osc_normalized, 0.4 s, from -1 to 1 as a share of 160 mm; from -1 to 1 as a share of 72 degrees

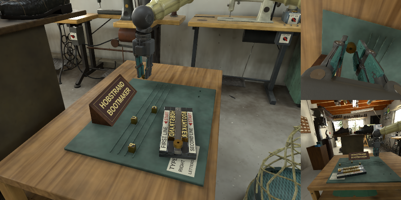R 825 -92 74, 0 0 -100, -99 13 0, 23. Base. Camera 585 729 432, 22 -84 -50, -97 -25 0

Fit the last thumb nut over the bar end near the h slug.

[-0.299, 0.336, 0.077, 0.007, 0.003, 0.600, 0.63, 0.000, 0.000, 0.000]
